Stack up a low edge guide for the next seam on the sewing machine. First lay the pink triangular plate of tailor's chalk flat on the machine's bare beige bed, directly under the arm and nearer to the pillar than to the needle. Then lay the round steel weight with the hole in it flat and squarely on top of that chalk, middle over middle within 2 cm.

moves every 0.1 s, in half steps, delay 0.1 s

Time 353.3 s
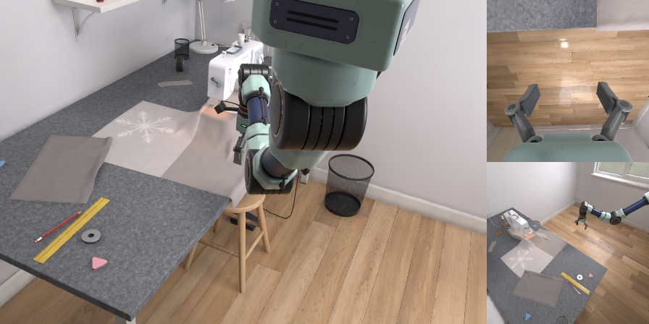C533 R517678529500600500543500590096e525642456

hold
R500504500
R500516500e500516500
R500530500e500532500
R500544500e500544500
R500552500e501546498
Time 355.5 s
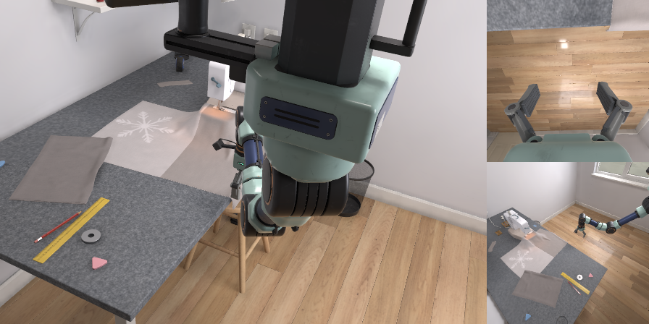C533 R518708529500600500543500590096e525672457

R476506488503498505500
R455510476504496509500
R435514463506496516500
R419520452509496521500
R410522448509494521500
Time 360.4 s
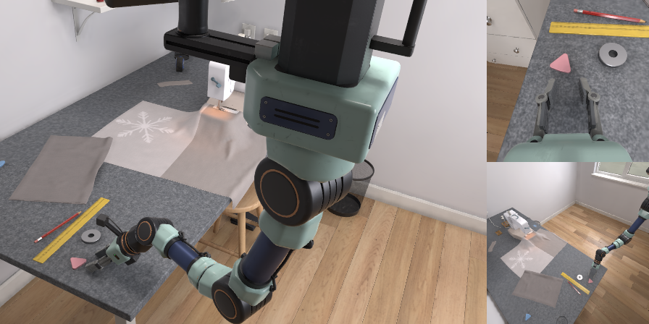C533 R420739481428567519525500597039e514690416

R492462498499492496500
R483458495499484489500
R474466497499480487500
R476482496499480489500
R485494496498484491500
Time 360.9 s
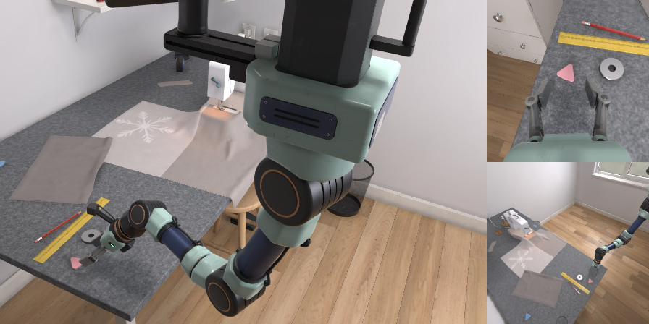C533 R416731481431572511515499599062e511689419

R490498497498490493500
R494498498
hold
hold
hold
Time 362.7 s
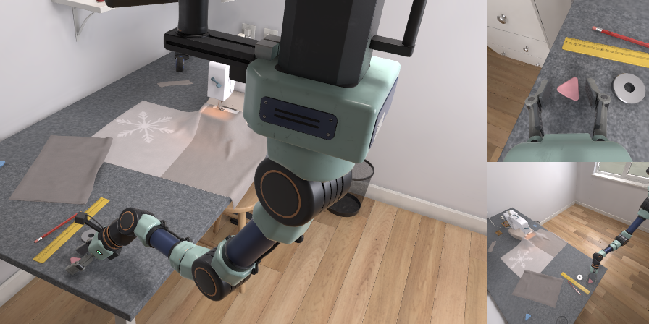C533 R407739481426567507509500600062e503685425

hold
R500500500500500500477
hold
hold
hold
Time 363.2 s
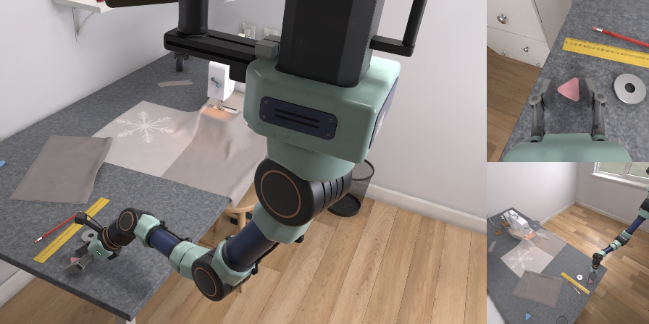C533 R406739481426567507509500600048e503685425

hold
R500500500500500500497
hold
hold
R500500500500500500496
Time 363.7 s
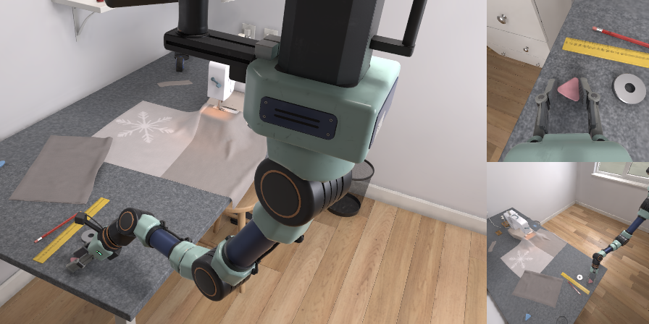C533 R406739481426567507509500600039e503685425

R500500500500500500509
hold
hold
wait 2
R500488500
R501474502
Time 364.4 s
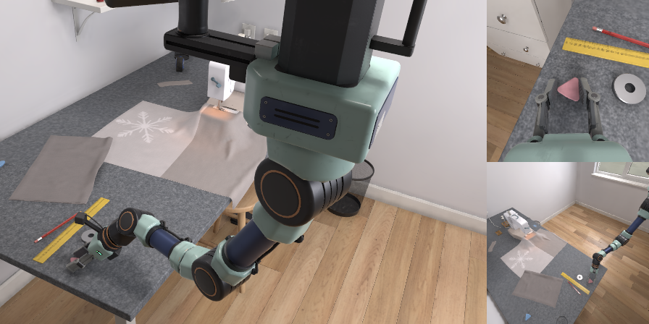C533 R406739481426567507509500600040e504685425

R514452510500502500500
R530440518500504500500
R557450535500506500500
R580464552499508502500
R592476559500510500500
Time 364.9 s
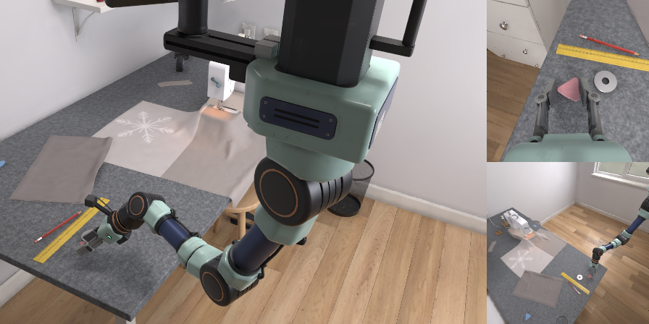C533 R415727486426567510512499599040e508687424

R594478560500510500500
R597480562500510500500
R596480560498512499500
R594480560498512499500
R595480562500510500500
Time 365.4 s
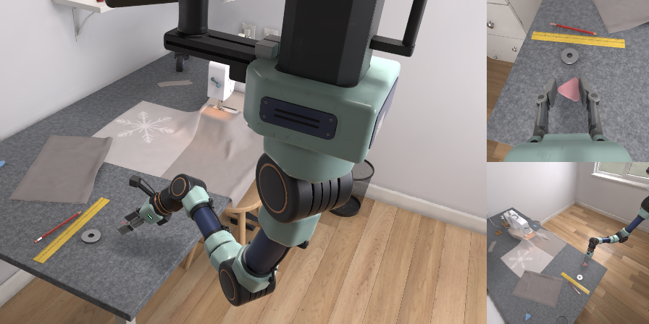C533 R440721502427567516522500598040e517688425

R595478562501510498500
R596478560501512498500
R597478562500512500500
R597480562500512500500
R595478562501512498500
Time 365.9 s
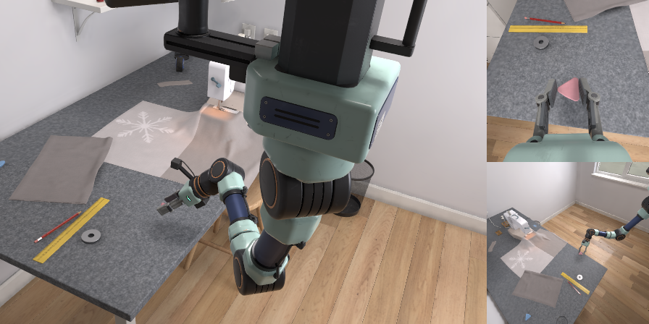C533 R465715518429566523531500595040e523688430

R596478560501510498500
R594478560500510500500
R595478562500512500500
R587482554501510498500
R578482549501510498500
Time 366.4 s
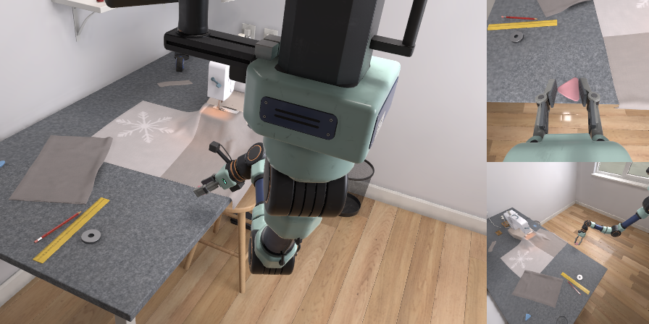C533 R490710534432567530540500592040e530684440

R555488535
R534492521500504500500
R514496508
R505498503
hold
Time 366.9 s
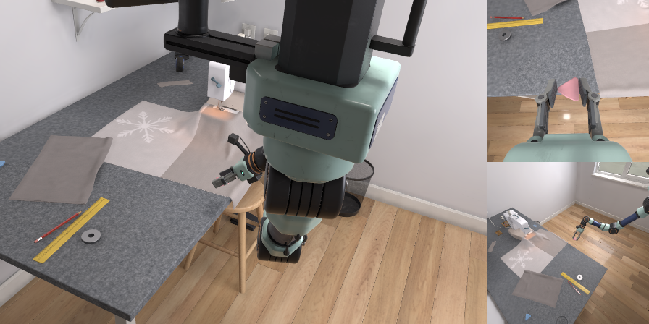C533 R501707540433567533544500590040e535680446

hold
hold
B501497500
B502491500
B504484500
B506477500
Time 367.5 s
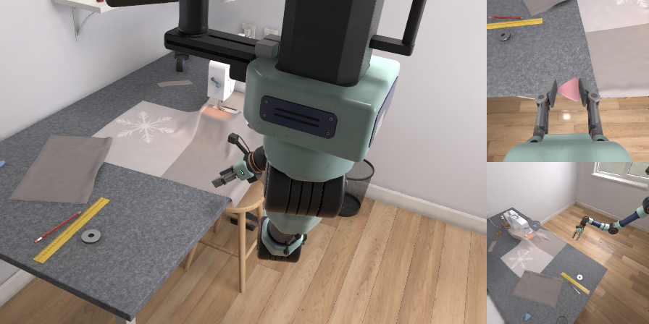C533 R501707542433567533544500590040e535680447

B508471500
B509464500
B510458500
B512453500
B514448500
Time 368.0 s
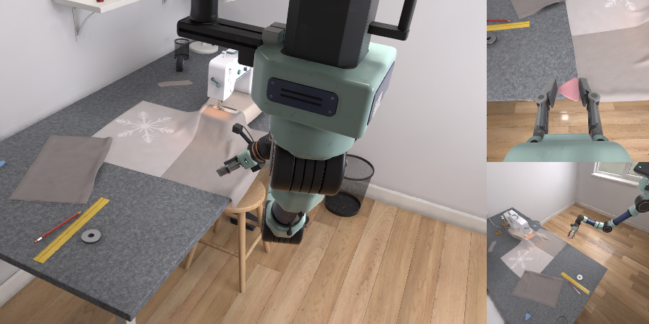C533 R504707558433567533544500590040e538680464

B515444500
B515441500
B516436500
B517434500
B518431500
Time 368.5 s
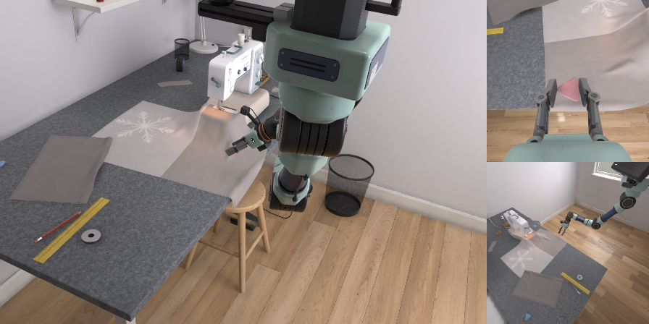C533 R511707589433567533544500590040e544680494

B518429499
B518428499
B518428500
B519427500
B518429500
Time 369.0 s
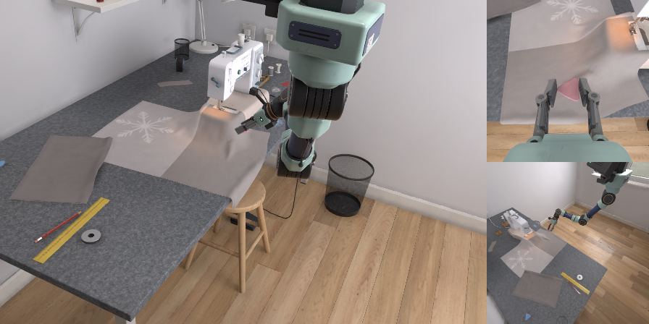C533 R518707627433567533544500590040e552680532

B518430500
B517432500
B517434500
B516438500
B515442500
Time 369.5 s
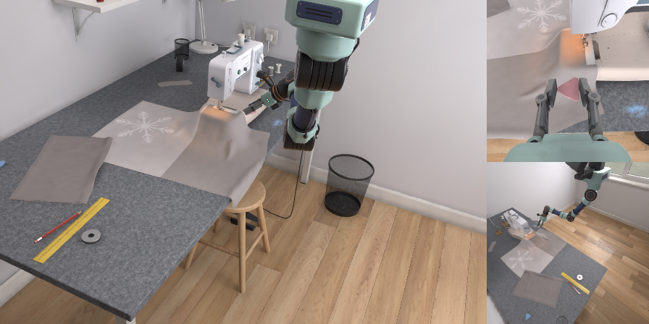C533 R526707665433567533544500590040e560680570

B514445500
B513450500
B512455500
B510462500
B508467500
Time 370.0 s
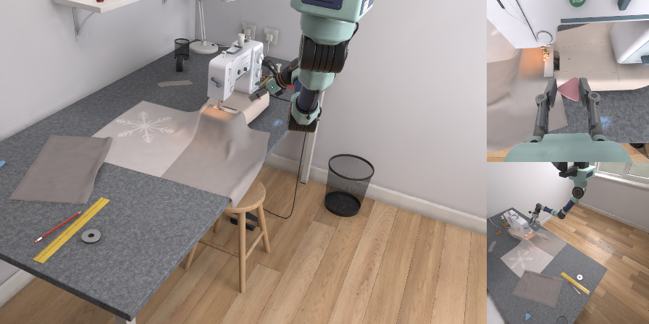C533 R532707693433567533544500590040e565680598

B506474500
B505480500
B504486500
B502493500
hold
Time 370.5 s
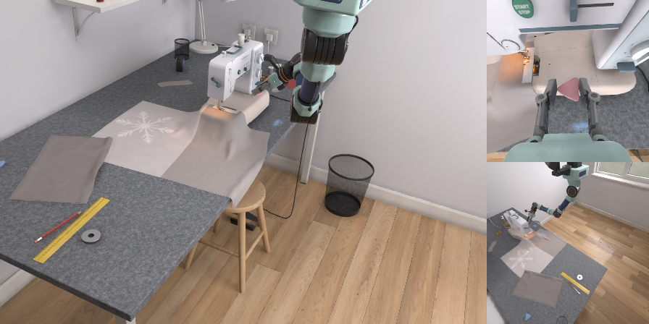C533 R534707706433567533544500590040e568680612

hold
hold
hold
hold
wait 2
R491506504
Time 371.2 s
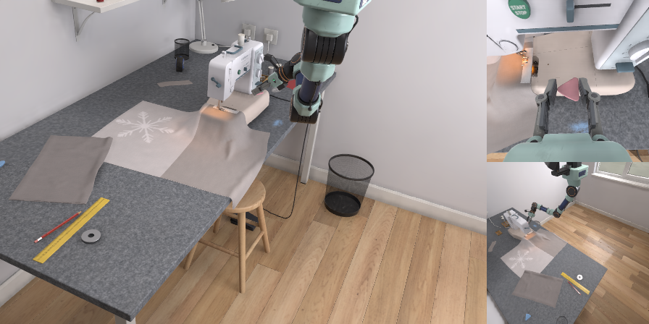C533 R534707706433567533544500590040e568680612

R481512510
R464520518
R450526526
R443530529
R443532529
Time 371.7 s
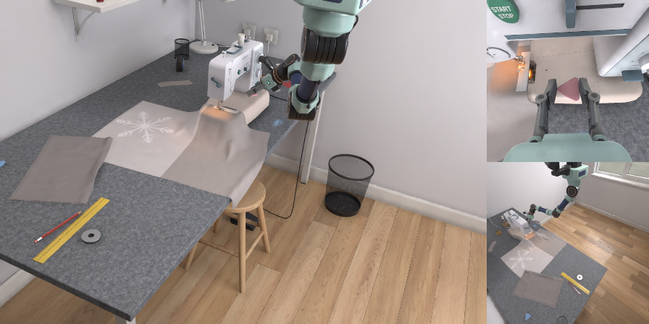C533 R527711710433567532544500590040e565678615

R443532529
R448532526501500498500
R462526519
R479518511
R493510504
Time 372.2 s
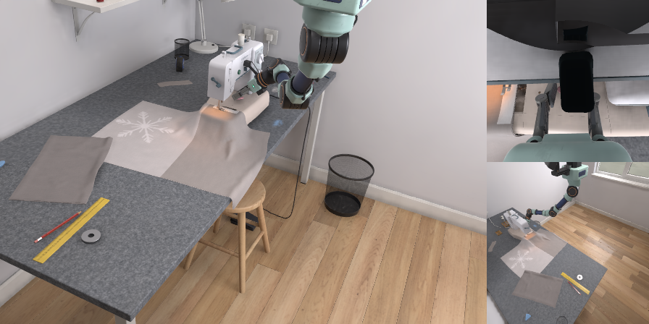C533 R514720717433567532543500590040e560672623

R498504501500500500516
hold
hold
hold
hold
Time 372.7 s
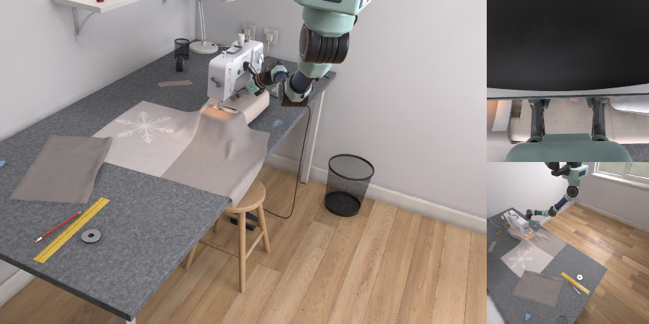C533 R513721717433567532543500590056e559671623

hold
R509492496
R521484491
R544474481
R561464470
R570462452500498500500
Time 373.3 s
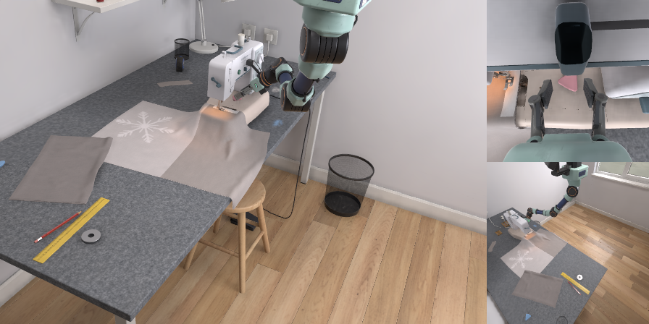C533 R521716714434567533544500590056e563676618

R563464434500496500500
R525478413499492502500
R482494400498490499522
R455502393498488499500
R449504396498488499500
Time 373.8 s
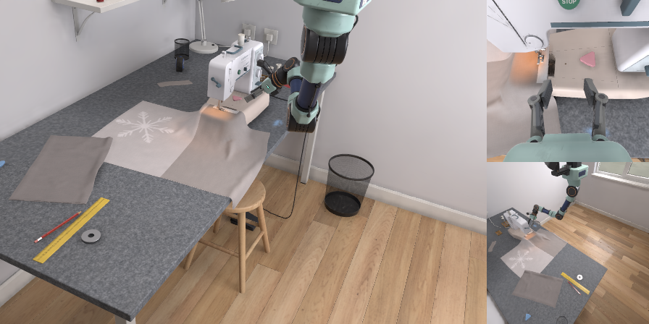C533 R526710694433568530539499592060e565685604

R448504398498488499500
R447506395498488499500
R449506396498488499500
R448504398498488501500
R446506397499486502500
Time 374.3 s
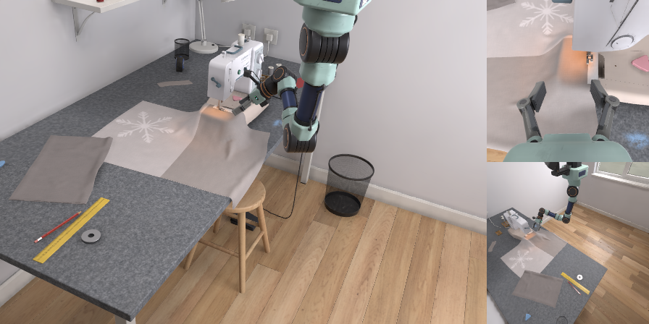C533 R513711666431569523531499595078e563692582

R444506399500486500500
R444506399498488499500
R444506399498488499500
R444508399498488499500
R441508400498488499500
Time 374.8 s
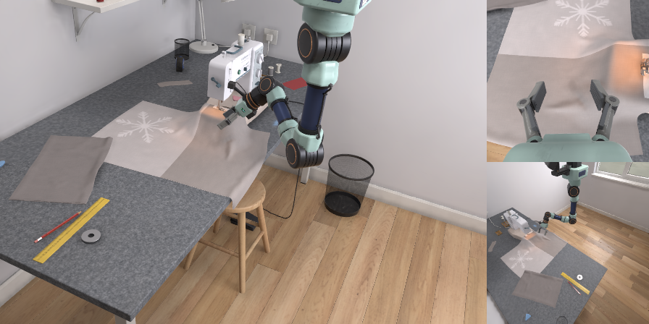C533 R499713640430570515521499598078e565694564

R439508400500488500500
R437510399500488500500
R439510401498488499500
R438508403498488501500
R438508403499488502500
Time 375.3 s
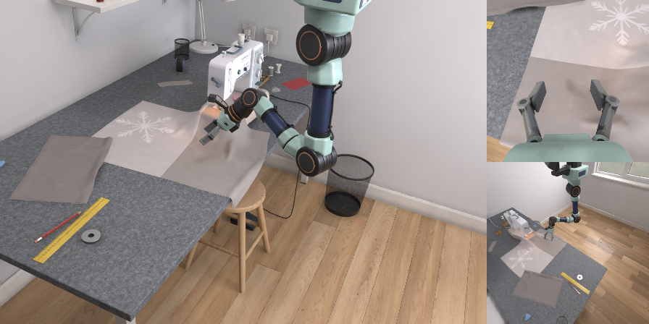C533 R483715614430571509512499599078e573693555

R437510399500488500500
R436510403498488499500
R436510403498488499500
R436510403498488499500
R439510401498488499500
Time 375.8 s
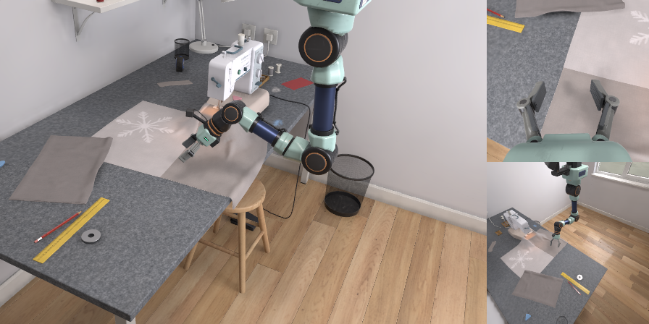C533 R466718589431572502503499600078e577693559

R436508403500488500500
R437508401500488500500
R435510399498488499500
R437510401498488499500
R437510401498488499500
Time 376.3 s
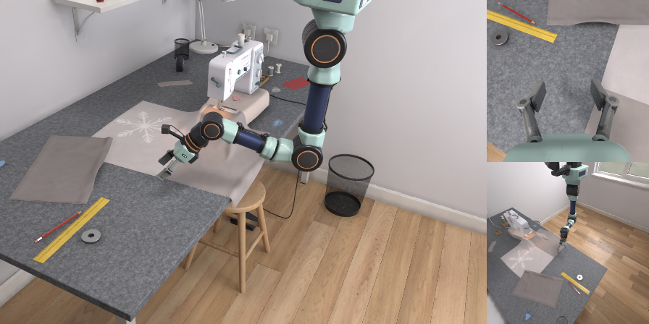C533 R450720564431573496494499600078e567694564

R437508401498488499500
R438508403499488498500
R439508401499488498500
R437512401500488500500
R439516401500488500500
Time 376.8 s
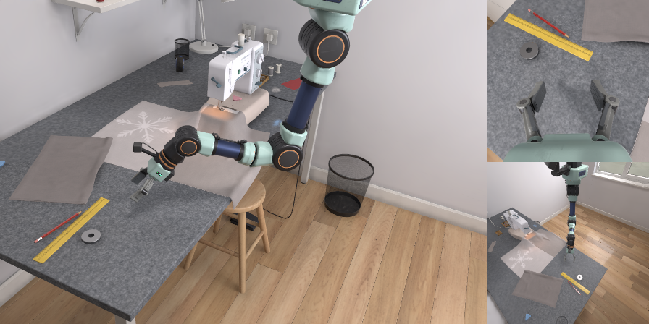C533 R434723538433573490484499599078e549692561

R442520404499490498500
R444524407499490498500
R453524420500492500500
R465524435500494500500
R478518457
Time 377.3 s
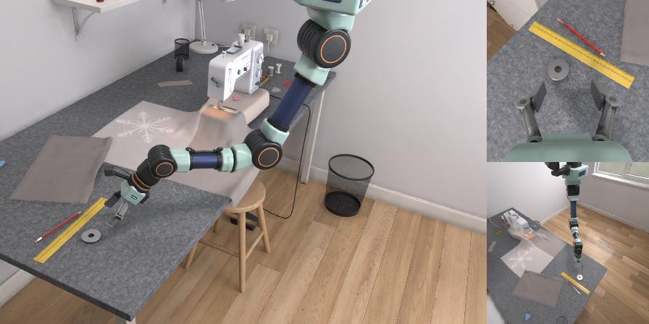C533 R420729515434574485477499597078e531686552

R486510474498496499500
R493504488
R497502495
hold
hold
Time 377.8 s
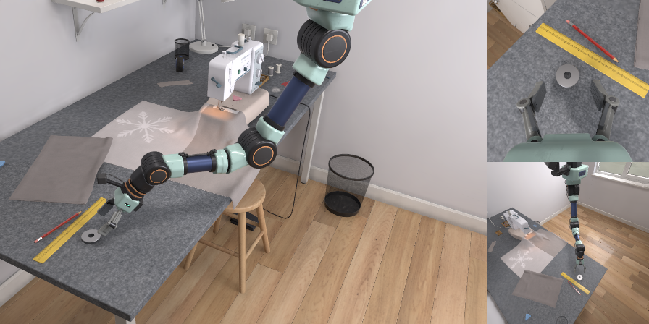C533 R417731511435574483475500597078e526683549

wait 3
R490508497499500504500
R481518495498500508500
R468528490497500512500
R462536488496500515500
R471530492497500512500
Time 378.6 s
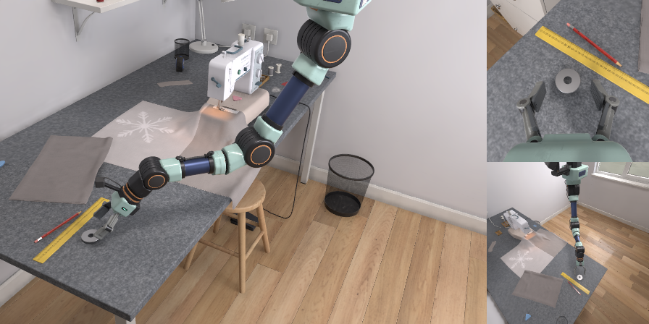C533 R413734509432571482475500597078e523682548

R488524497
R496514499
R498508499
hold
hold
